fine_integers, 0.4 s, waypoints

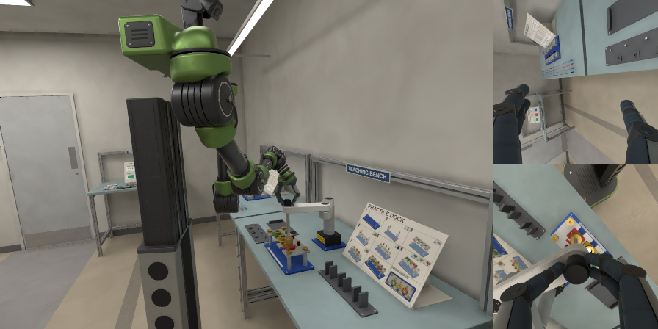R 356 329 1140, 0 0 -100, -91 41 0, 29, tips 0 -24 144, 12 21 145, -12 23 146. L 93 632 1172, 3 81 -58, -2 -58 -82, 126, tips 0 75 145, 12 -74 147, -12 -74 147. Base. Camera 182 -848 1522, -1 99 -16, 100 0 -6
35632,32853,114033,17071,-26339,-3,2914,0,-2433,14420,1151,2087,14520,-1151,2296,14594,9346,63226,117165,-21883,408,-173,12610,0,7518,14543,1152,-7405,14654,-1151,-7406,14654,0,0,0

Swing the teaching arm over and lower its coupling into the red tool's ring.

34815,32181,121314,17306,-26178,16,8438,0,-5503,14542,1152,5285,14645,-1151,5352,14654,9330,63176,117186,-21880,408,-172,12610,0,7518,14543,1151,-7409,14652,-1152,-7409,14652,7,7,-3
